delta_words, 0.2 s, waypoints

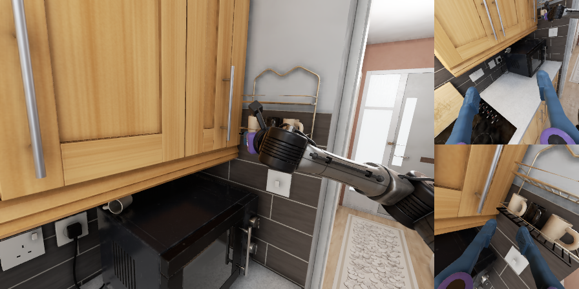R 116 82 559, -2 4 100, 99 -16 3, 36. L -199 118 -244, -12 19 97, 99 0 12, 100. Camera 332, 1 20 98, 100 -5 0

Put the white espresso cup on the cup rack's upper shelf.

R left 27 down 23 near 7 ccw 9 tipright 3 open 2 L right 0
